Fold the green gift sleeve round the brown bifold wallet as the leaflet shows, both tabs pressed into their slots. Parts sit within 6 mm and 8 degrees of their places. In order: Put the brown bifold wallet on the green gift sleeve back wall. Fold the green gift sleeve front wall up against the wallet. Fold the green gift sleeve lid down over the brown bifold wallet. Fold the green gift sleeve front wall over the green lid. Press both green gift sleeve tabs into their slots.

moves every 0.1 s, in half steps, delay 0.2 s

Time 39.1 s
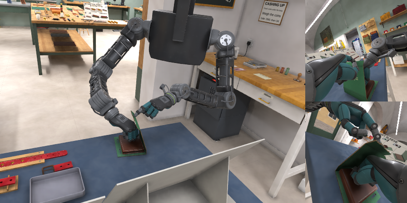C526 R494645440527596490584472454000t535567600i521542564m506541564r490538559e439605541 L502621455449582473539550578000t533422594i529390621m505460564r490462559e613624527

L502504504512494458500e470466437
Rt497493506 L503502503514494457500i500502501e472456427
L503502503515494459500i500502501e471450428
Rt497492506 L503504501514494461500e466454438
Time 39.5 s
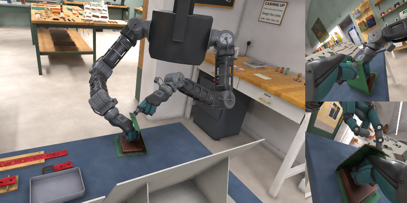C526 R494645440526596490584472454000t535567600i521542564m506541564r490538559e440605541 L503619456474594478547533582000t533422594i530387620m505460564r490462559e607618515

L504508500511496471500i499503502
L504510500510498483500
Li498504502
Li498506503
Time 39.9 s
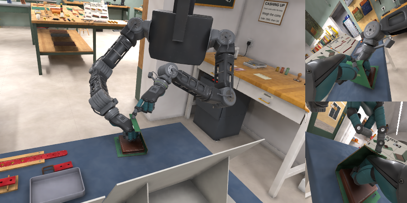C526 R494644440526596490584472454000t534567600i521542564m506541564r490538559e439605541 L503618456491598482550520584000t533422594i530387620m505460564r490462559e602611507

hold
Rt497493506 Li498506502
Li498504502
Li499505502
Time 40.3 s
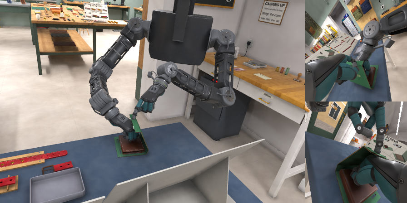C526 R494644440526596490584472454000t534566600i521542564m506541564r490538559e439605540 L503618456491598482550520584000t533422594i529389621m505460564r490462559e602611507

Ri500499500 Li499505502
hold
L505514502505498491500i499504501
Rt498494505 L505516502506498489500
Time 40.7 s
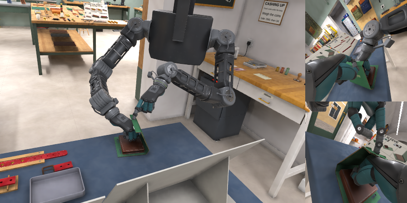C526 R494644440526596490585473454000t534566601i520542563m506541564r490538559e439605540 L503618456491598482550520584000t533422594i529390622m505460564r490462559e602611507

Ri500501500 L504514500506498489500
L504514500i499505502
L504514500506498493500
hold
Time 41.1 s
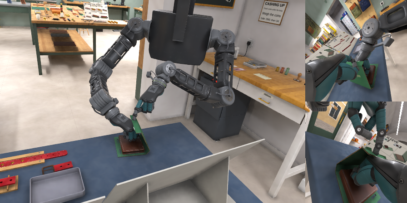C526 R494644440525596490585473454000t534566601i520542563m506541564r490538559e439605540 L503618456496598483550517585000t533422594i528390621m505460564r490462559e600610506

Li500505502
Rt498495505
Rt499495505 L507516501502500499500
L509518500499502513500i500504501
L509518500496504526500
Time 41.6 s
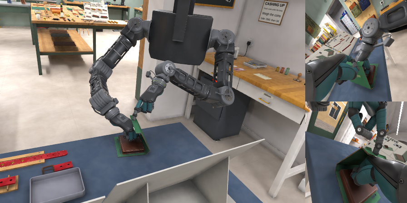C526 R494644440526596490585473454000t534566601i520542563m506541564r490538559e439605540 L503618456496598483550517585000t533422594i529390622m505460564r490462559e600611506

Ri501499500 L509518500495504533500
R502508505t499495504 L507520501496506535500
R500500504 L504520500494506536500
R493494503 L500522500493506534500
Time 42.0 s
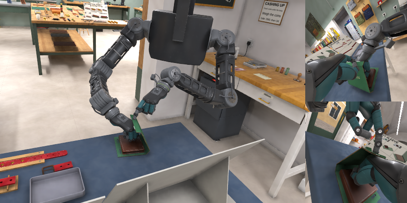C526 R494644440525596489585473454000t534566602i521542563m506541564r490538559e439605540 L503619456478595479548529583000t533422594i529392622m505460564r490462559e608615511

R475490498 L495524498493504534500
R457488491t499498501i500500501 L489524496495504528500i500502501
R438488483t501502498 L485518496
R425488478t501504497i499500500 L481514495500500504500i500501501
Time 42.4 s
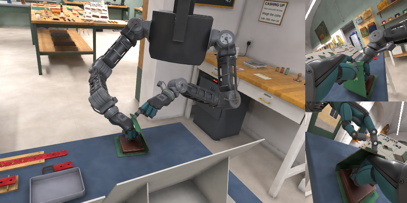C526 R491643440525596489585473454000t533561605i521541563m506541564r490538559e438603540 L502623455451583474540548578000t533422594i529392622m505460564r490462559e616621522

R415486476t501504497 L475514493
R412482478 L473520494500500500500
R413476477 L473520494i500501500e478498494
R417470475 L473522494499500498500i499500500
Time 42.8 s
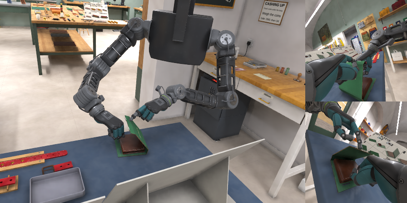C526 R474640435525596489585473455000t534564603i521542564m506541564r490538559e436598537 L497626453447581474539550577000t533422594i529391622m505460564r490462559e612622522

R428472479 L474522492501500493500
R444478487 L475524493503498488500
R471488493 L476524495504498485500
L477526497505498482500
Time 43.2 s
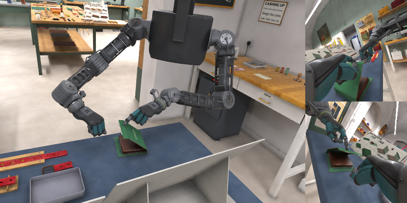C526 R457634431525596489585473455000t534564602i520542564m506541564r490538559e435591531 L491630452450583474540548578000t533422594i529391622m505460564r490462559e606621520

L478528494504498485500i500500499
L479532496502498490500
L481534495501498493500
L485530496i500501500
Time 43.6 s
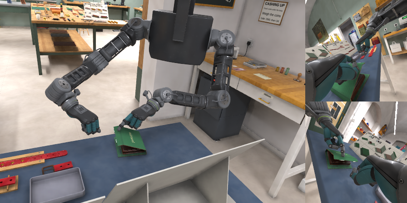C526 R455633430525596489585473455000t534564602i520542564m506541564r490538559e435590530 L487636451459588476544542580000t533422594i528391622m505460564r490462559e600620518

R500500500 L490516498i500502501
L498506501
Li500502501
Li500501501
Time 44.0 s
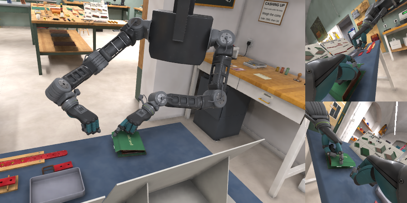C526 R455633430524596489585473454000t534564602i520542564m506541564r490538559e435590531 L484641450462589476544540580000t533422594i528390621m505460564r490462559e596620519

Rt500501500i500499502
Rt499493507i500494516m500498506r500499502 Li501501501
Rt495469521i500504545m499504531r500495516
Rt490451523i502538559m499526553r498516551
Rt484439512i501568543m499559551r497550560 Li500501500
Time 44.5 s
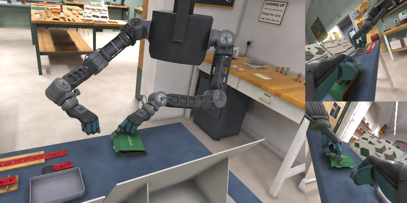C526 R455633430524596489585473454000t534553613i520535582m505538575r490535563e435590531 L484641450462589476544540580000t533422594i529390622m505460564r490462559e596620519

Rt486452500m499555528r497567541 Li499500500
Rt490472496i500530498r499554512
Rt495489497i500509497m500518499r500523500 Li499501500
Rr500510498
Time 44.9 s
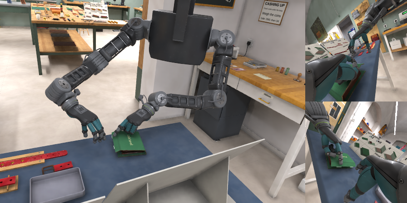C526 R455633430524596489585473454093t518491624i521602625m504596626r487596623e435590531 L484641450462589476544540580000t533422594i529390621m505460564r490462559e596620519

hold
R503500501t500509501i500494500m500490500r500494499
R511500504498496501500t500511501i500491500m500487500r500488500
R520500506495494504500t500514501i500490500m500488500r500488500
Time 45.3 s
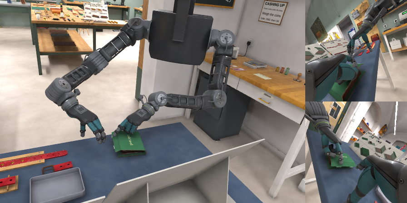C526 R455633430524596489585473455096t515490624i521601626m504604625r487604621e435590531 L484641450462589476544540580000t533422594i529390621m505460564r490462559e596620519

R529500507493492505500t500512500i500491499m500488500r500488500
R534498509493492505500t500512500i500490500m500488500r500488500
R537498510492492506500t500512500i500489500m500488500r500488500
R537498510492490506500t500505500i500497500m500499500r500495500
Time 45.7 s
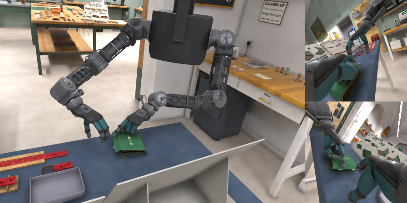C526 R460633431522597487588474460068t515505625i521588625m504588625r487589621e435592532 L484641450462589477544540580000t533422594i529390621m505460564r490462559e596620519

R538500512491490504500t500499500i500499500m500499500
R537498510491490504500t500503500i500496500m500496500r500497500e494506511 Li500502501
R535500511492490506500m500495500
R532504508493492505500
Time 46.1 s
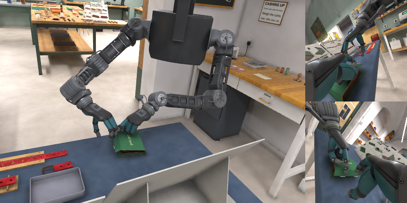C526 R468632433520596482591475467056t515512625i521582626m504582625r487581621e434595535 L484641450462589476544540580000t533422594i529390621m505460564r490462559e596620519

R525516507497494503500t500510499i500494500m500497500
R517524504t499500500i500499500m500499500 L505496502501500497500
R508526503498500501500t499499500i500501500 L518484505504496489500
R503520503 L534472509506492480500
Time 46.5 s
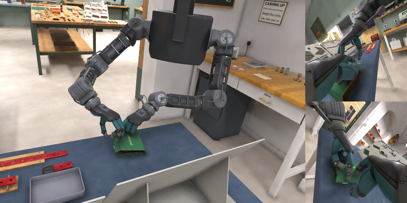C526 R474635435517596479594477474041t515520624i521575626m504576625r487578622e435597536 L484641450463590477545539580000t533422594i529390621m505460564r490462559e596620519

R501510502t500499500 L556468517509492470500i500499500e519490479
L573472523509494466500e527488477
L585480524510494463500e531490482
L586488526512494462500
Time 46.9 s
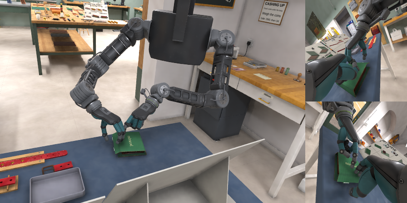C526 R475638435517596478594477473045t515517624i521577626m504577625r487578622e435598537 L494636453479596480546528584000t533422594i529391622m505460564r490462559e598619516

R500502500 L578494523512494462500
L566502517511494465500
L546520510508496473500
R503500501 L527534508505498482500
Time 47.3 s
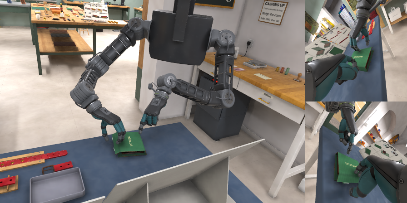C526 R475638435517596478594477473045t515517624i521577626m504577625r487578622e435598537 L514634459509599488547507588000t533422594i529390622m505460564r490462559e605616513

R511500504i500500499 L512538503505498491500
R518500505 L503530501
R519502505 L492516497
R518502505 L485504496
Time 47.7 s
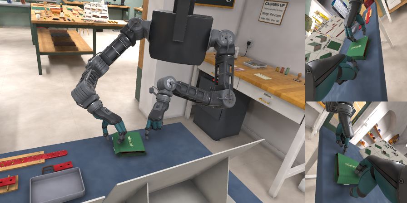C526 R476637436517596478594477473045t515517624i521577625m504577625r487578622e435598537 L518641460517598491546500589000t533422594i529390622m505460564r490462559e606617513

R516502506501500497500i500501501 L482500495i500499499
R515502504501498497500 L483500496
R515502504501498497500 L488502497
R512502503 L490502498
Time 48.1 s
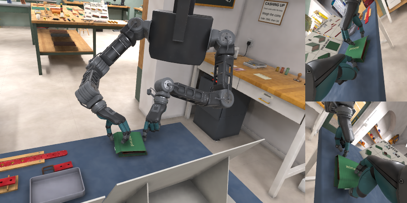C526 R480638437518596479594476474047t514515624i521578625m504577625r487578622e436600538 L515642459517598491546500589000t533422594i527392622m505460564r490462559e603617513

R511502504501500497500i500499500 L490502498i503497499
R511500504500500496500t502503500 L491502500
R510500502t503505500 L494502501500502500500
R508502503501498497500t504507500 Li505495498
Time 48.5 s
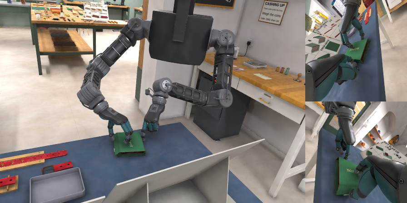C526 R482638438520596479593475474050t512512624i521578626m504577625r487578622e436600538 L513642458517598491546500589000t533422594i526393622m505460564r490462559e601616513

Rt505508500 Li506493497
Rt506509500
R504500500t506510499 Li507492497
Rt506511499
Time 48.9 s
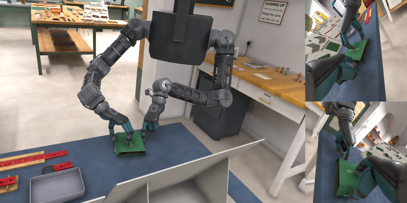C526 R483638438521596480593474475051t512511625i521577626m504577625r487578622e437601538 L513642458517598490546501589000t533422594i526393622m505460564r490462559e601616513

Rt506512499 Li507492497
Rt504507500i500498500m500499500r500494500 Li507492496
Rt503509500i500495500m500498500 Li507492496
Rt503513499i500493499m500497499r500495500 Li508492496
